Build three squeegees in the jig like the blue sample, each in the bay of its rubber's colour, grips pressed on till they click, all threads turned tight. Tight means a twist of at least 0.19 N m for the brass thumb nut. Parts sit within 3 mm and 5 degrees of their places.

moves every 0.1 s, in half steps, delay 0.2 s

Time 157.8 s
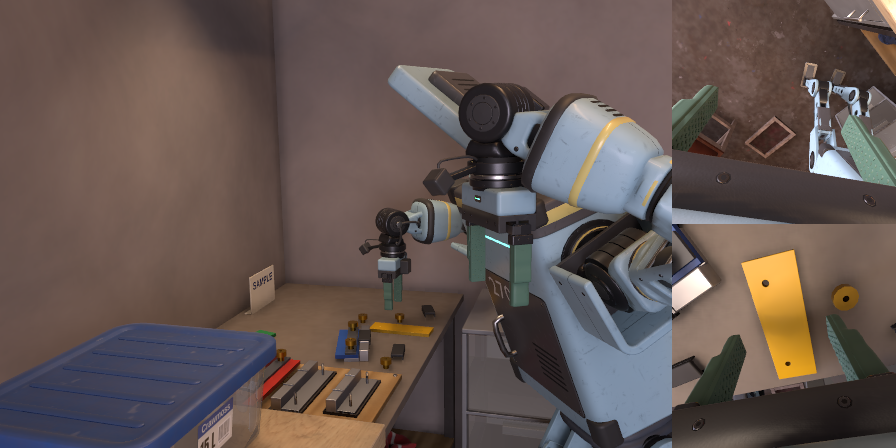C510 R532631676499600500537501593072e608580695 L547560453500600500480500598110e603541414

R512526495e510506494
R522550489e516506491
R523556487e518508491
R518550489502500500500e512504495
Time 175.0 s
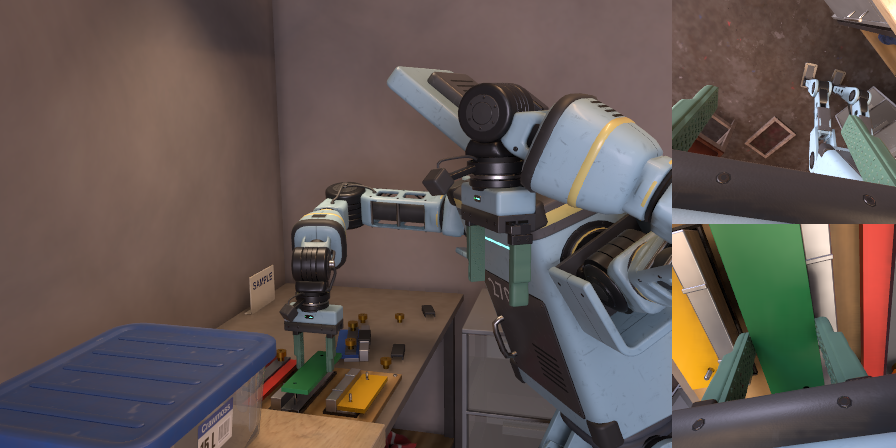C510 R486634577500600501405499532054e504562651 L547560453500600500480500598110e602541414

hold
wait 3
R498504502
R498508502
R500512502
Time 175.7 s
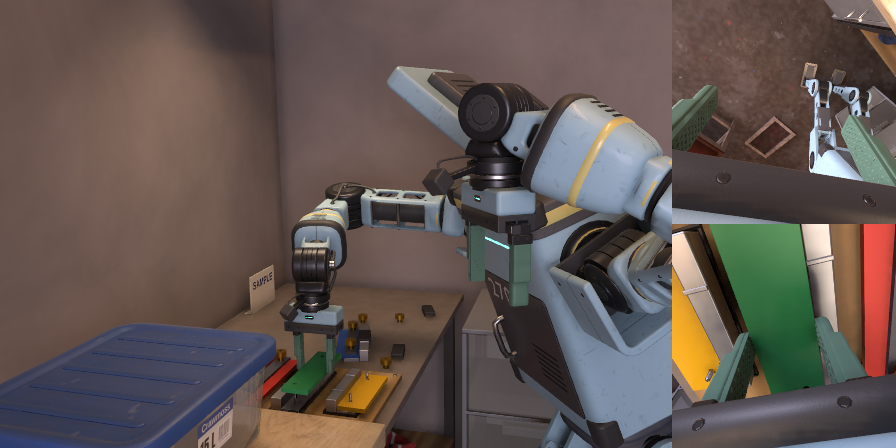C510 R486634577499600500405499532054e504562651 L547560453500600500480500598110e602541414

R500512500500502500500
R500514500
R500512500
R500508500
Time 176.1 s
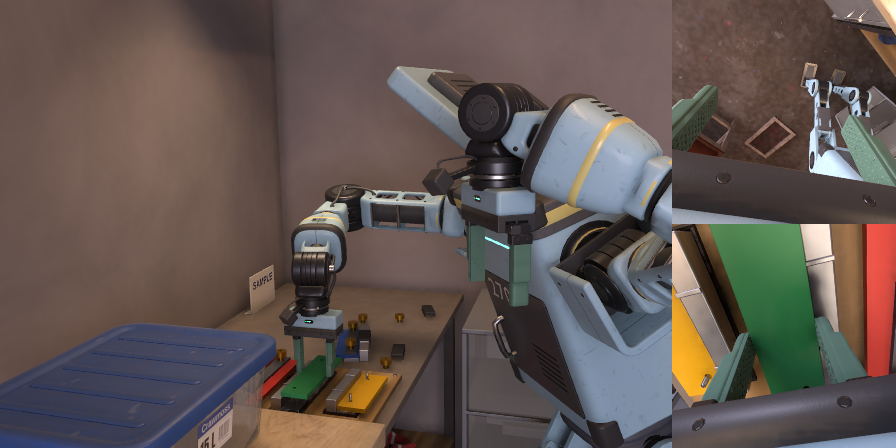C510 R486637577500600500405500533054e504563651 L547560453500600500480500598110e602541414

hold
R500500500
hold
R500500500500500500510
R500500500500500500508
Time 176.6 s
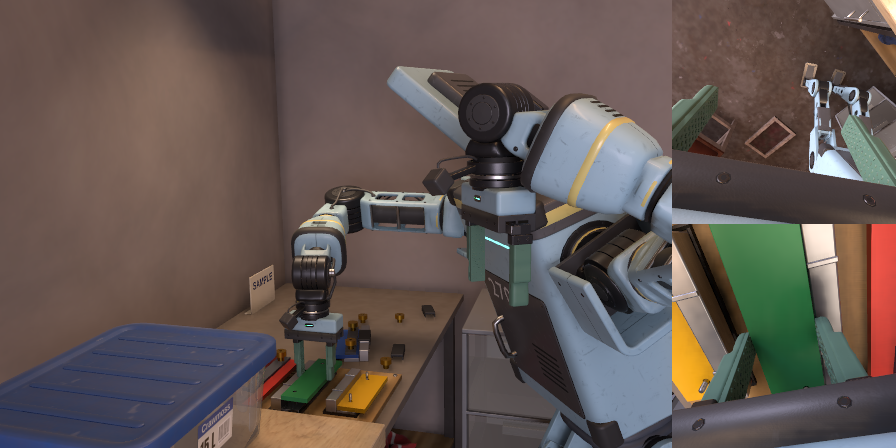C510 R486638577500600500406500533054e504564650 L547560453500600500480500598110e602541414

hold
hold
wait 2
R500474500
R500450504
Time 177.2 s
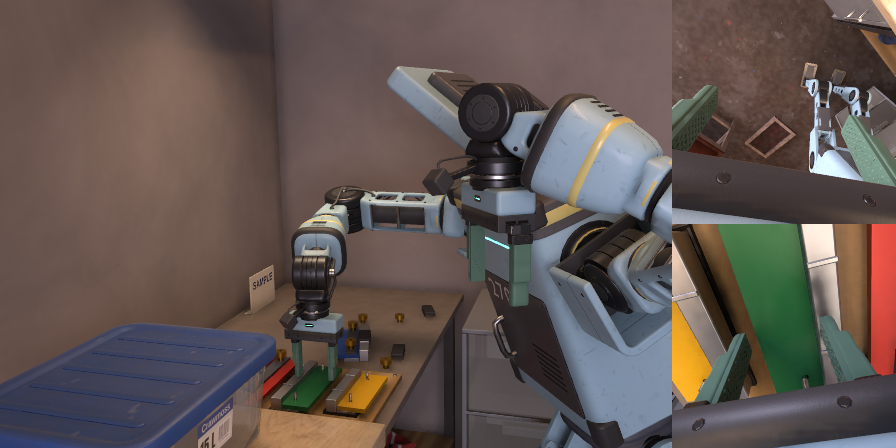C510 R486638577500600500406500533062e504564650 L547560453500600500480500598110e602541414

R495452530498506500500e517472533
R492468558498514498500
R489482576500518498500
R489492580500518500500
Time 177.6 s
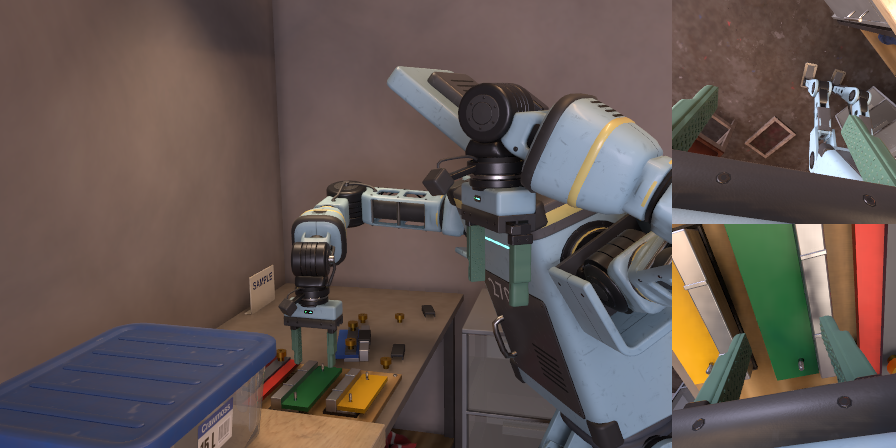C510 R485630581500600500407500536062e507559657 L547560452500600500480500598110e602541414

R491496566500516500500
R494498548500512500500
R495498526502506500500
hold
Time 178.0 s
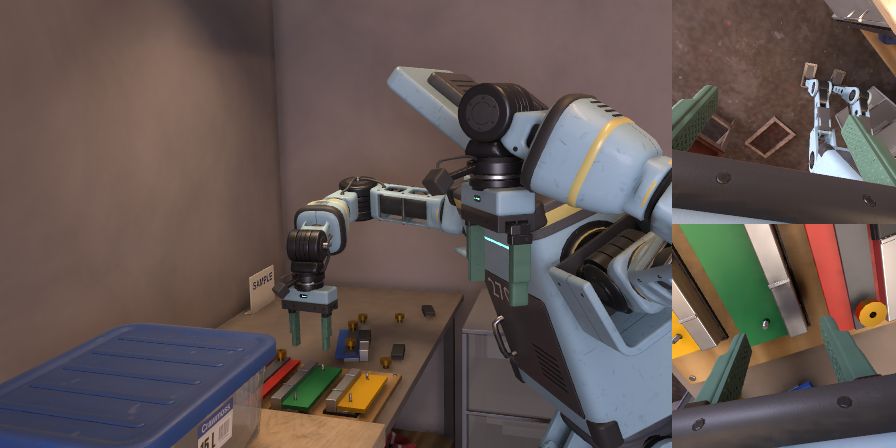C510 R483628596500600499412500547062e514560668 L547560453500600500480500598110e602541414

hold
hold
B500500501
B501497509
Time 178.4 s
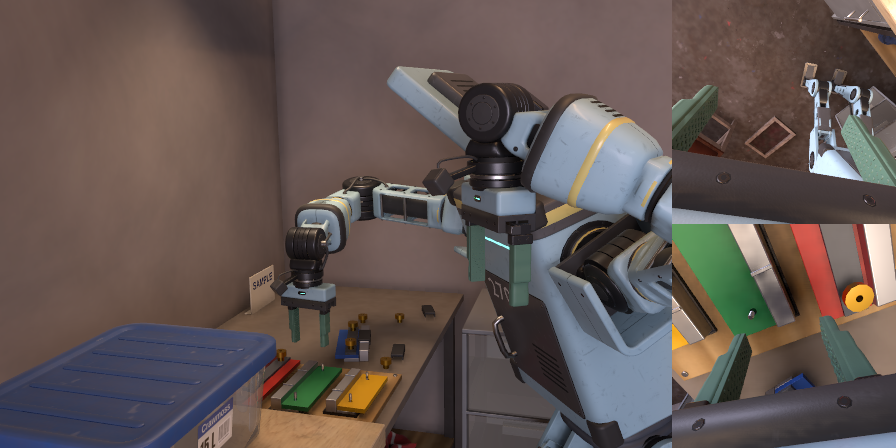C510 R482628598500600500413500548062e514560668 L547560453500600500480500598110e602541414

B503492525
B504487543
B506484557
R500502502 B507482564
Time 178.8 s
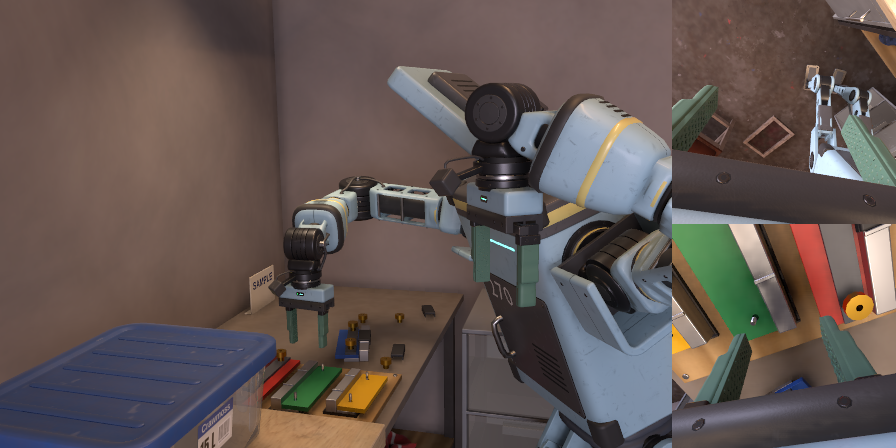C510 R480628594500600500410500544062e505560664 L551560451500600500475500597110e611541417

B507481565
B506482560
B504486548
B503491532
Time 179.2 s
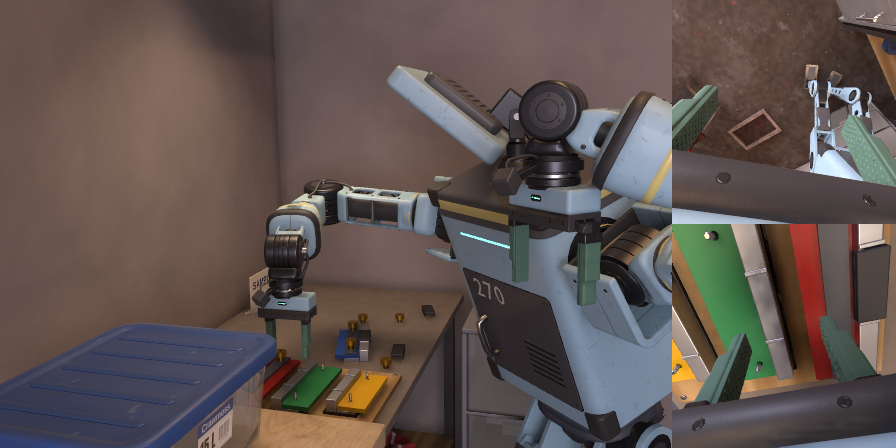C510 R470628577500600500404500527062e483560651 L567560451500600500458500591110e633541428

B501496515
hold
hold
hold
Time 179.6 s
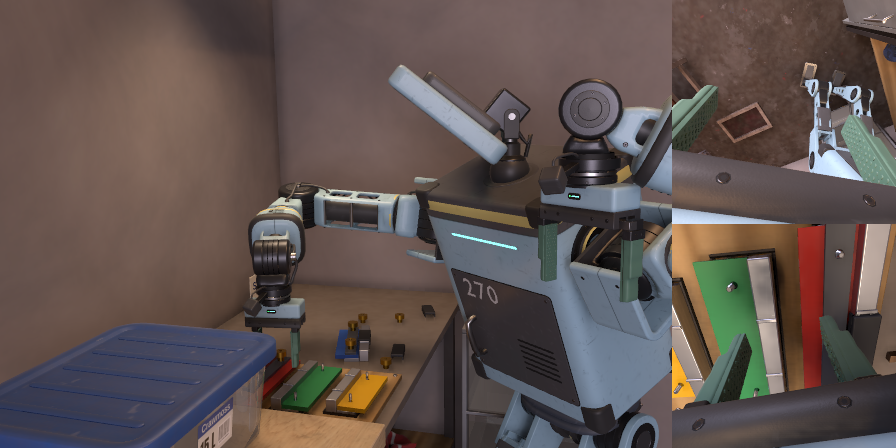C510 R468628569500600500402500519062e476560646 L574560451500600500450500587110e639541432

hold
hold
R474500509500502500482
R443500520500504500500
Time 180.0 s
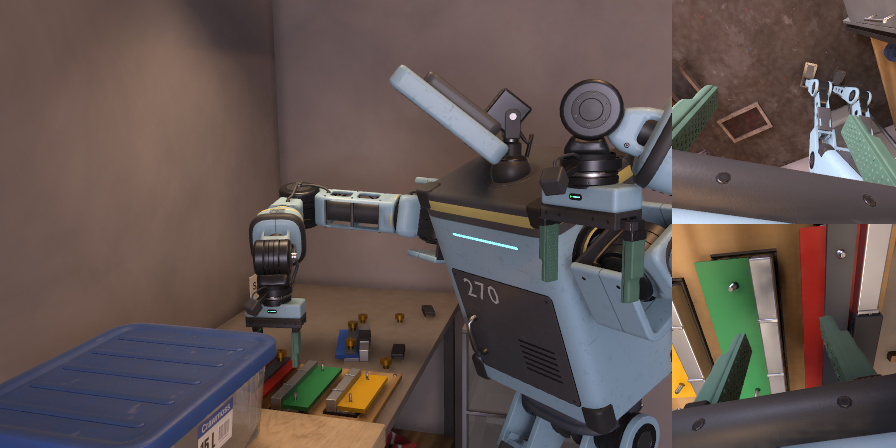C510 R468628569500600500402500519062e476560646 L574560451500600500450500587110e639541432

R419502531500504500500
R408502534500506500500
R402502534500506500500
R400502534500506502500
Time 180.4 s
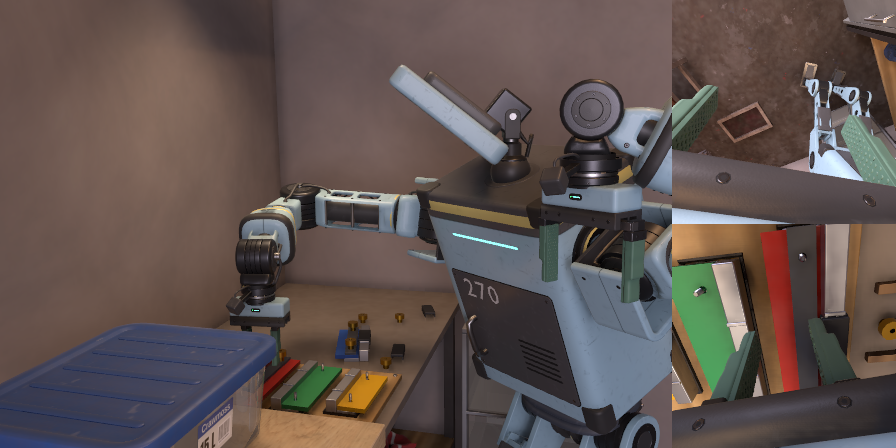C510 R455628574500600500402500521044e477561648 L574560451500600500450500587110e639541432

R402502536500506502500
R404500536500506502500e493500480
R402500534500506500500e491500470
R400500534500506502500e488504459
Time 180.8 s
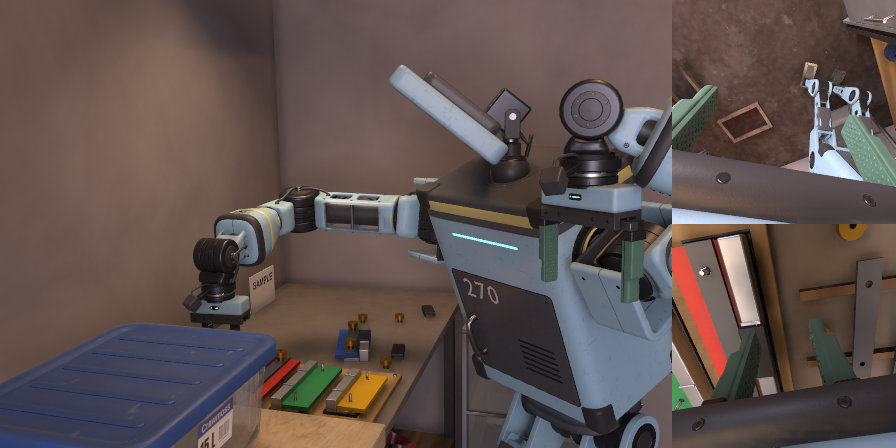C510 R434629581500600500403500526044e476562645 L574560451500600500450500587110e639541432

R406502534502506502500
R413500530502506502500
R425500527
R439502521500504502500
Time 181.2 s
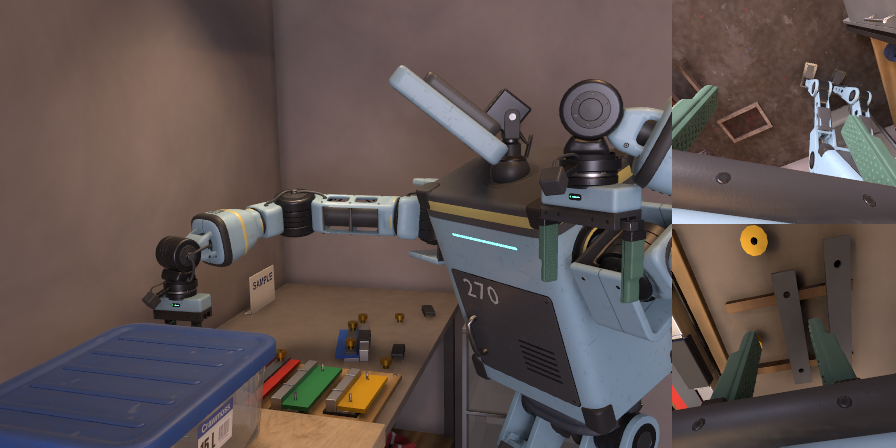C510 R413629588500600500405500530044e473564634 L574560451500600500450500587110e639541432

R463500512
hold
hold
R500500500
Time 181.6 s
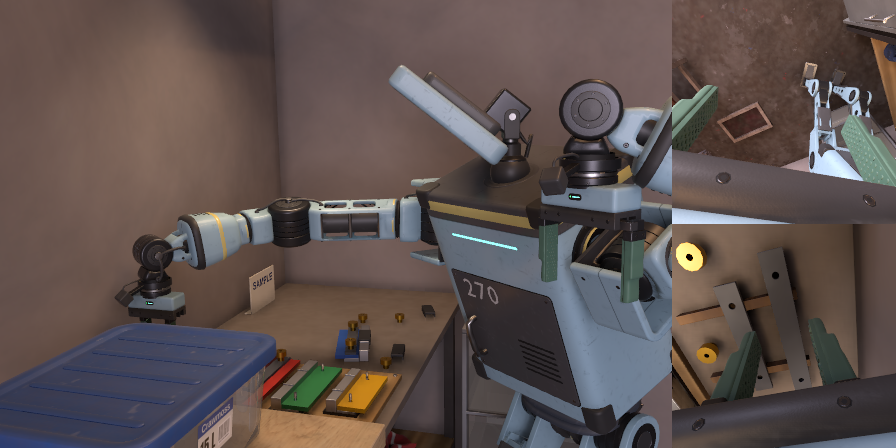C510 R402629591500600500405500533044e472566626 L574560451500600500450500587110e639541432

hold
R505514514
R515530535
R520542549
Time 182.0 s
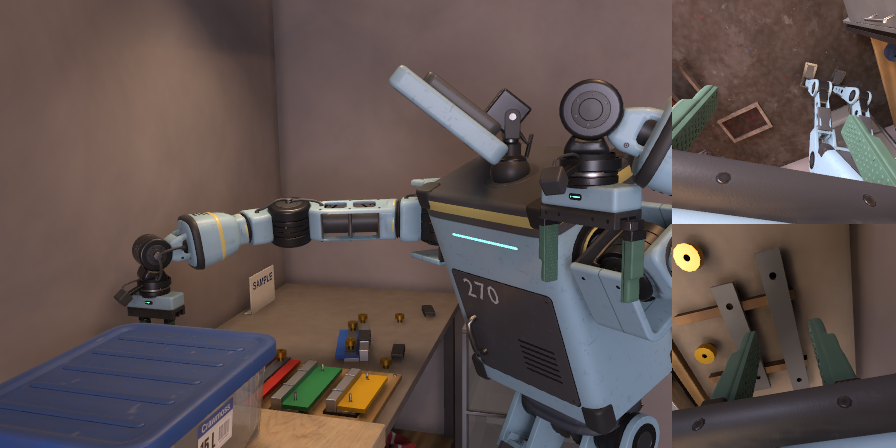C510 R402629592500600500405500532044e472566627 L574560451500600500450500587110e639541432

R522544549
R516542537
R507536520
R502534506502498500500
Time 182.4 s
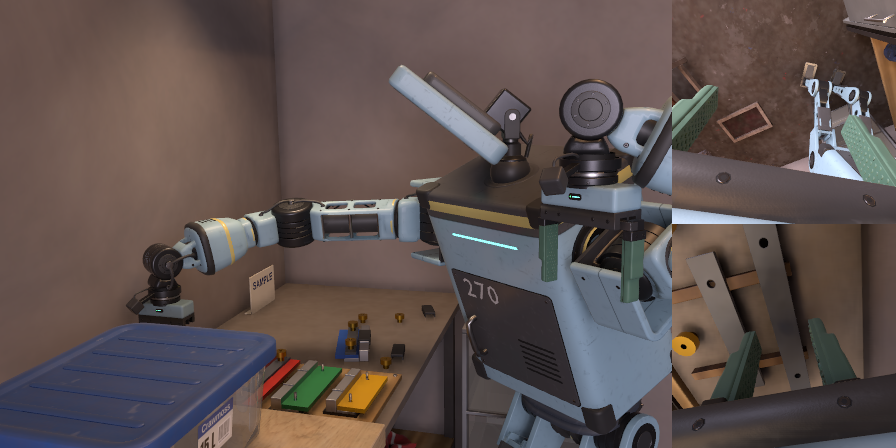C510 R406638601500600500405500533044e474569639 L574560451500600500450500587110e639541432

R502532502
R500522500500500500500
hold
hold
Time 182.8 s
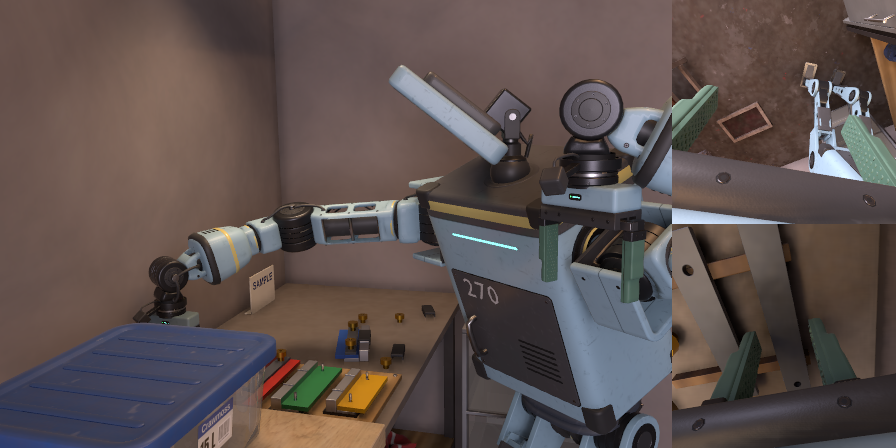C510 R407645603500600500405499532044e474572638 L574560451500600500450500587110e639541432

R500498500500500500460
R500500500500500500460
R500500500500500500460
hold
